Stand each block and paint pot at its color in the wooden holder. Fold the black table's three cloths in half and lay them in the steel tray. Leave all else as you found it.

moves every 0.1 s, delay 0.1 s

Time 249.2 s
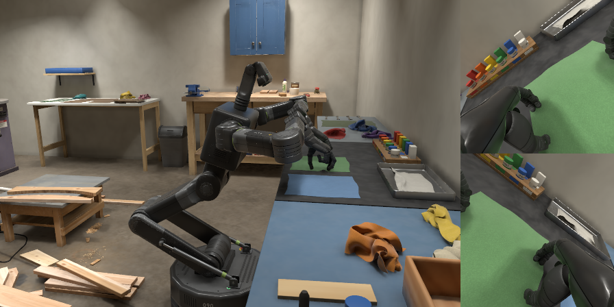C513 R591613641502600506598499482053t515512624i523580626m506580625r490540566l479539560e546574567 L601613693500600494402501518052t514486624i524420625m506419625r490460566l479461559e590564778

Rt501509499i500495499m500497500l500500499 Lt501492500i500504500m500504500r500500499
R499504501t502518498i500491499m500492499r500500497l500500497 L499503500t502483498i499508500m500508499r500500497l500500497
Rt502526495i499489498m500488498l501500497 Lt502475496i499510499m500512498
R499503501i499491499m500488498r500500497 Li499509499m500512498r500500497l501500497
Rt502517497i500494499m500492499r500500497l501501498 L501502500i500507499m500508499r500500497l501499498
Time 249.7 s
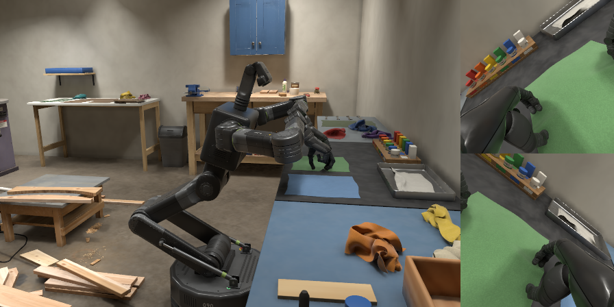C513 R591613642501600506598500482028t515527623i523569624m506572624r490540563l479539557e546574567 L600613693499600494402500518033t515477624i523430625m506428624r490460563l479461557e590564778

R500502500t500504500l500500498 Lt501491498i500503500l501500498
R498503500t499496502i500501501m500499501r500500499l500500499 Lt500502501i500499501m500499501r500499500l501500500
Rt499488503i501506501m500504502r500500502l500500502 Lt499512503i501494501m500494502r500500502l500500502
Rt499484503i501509501m500506502l500499503 L498501501t499516503i501491501m500492502l500500504
Rt499485502i501508501m500506502r500500502 Lt499515502i501491501m500492502r500500502
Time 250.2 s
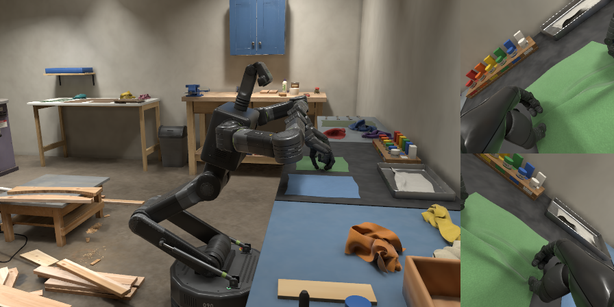C513 R592613642502600506598499482024t516531623i523571625m506570624r490540563l479539557e546574567 L601613693500600494402501518025t516470623i523430625m506430624r490460563l479460557e590564778

Rt499484502i500506501m500507502r500500502l500500502 Lt499515502i500494501m500493502r500500502l500500502
Rt499484502i500505501m500507502r500500502l500500502 Lt499515502m500494502r500500502
Rt499484502m500508503 Lt499514502i500501500m500494502r500500502
Rt499487502i500500501m500505503r500500502 L498504500i500503500m500496502
Rt499487501i500498500m500505502
